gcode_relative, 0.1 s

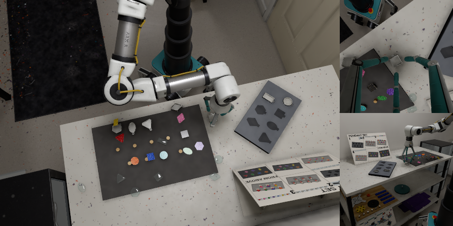R 434 -257 45, 0 0 -100, 99 -11 0, 56, tips 0 -34 200, 29 17 200, -30 17 199. Base. Camera 544 -661 1242, -21 22 -95, 74 67 -1

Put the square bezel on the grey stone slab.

G91 G1 X-0.2 Y-0.2 Z0.5 A0.0 B0.0 C0.0 S55.3
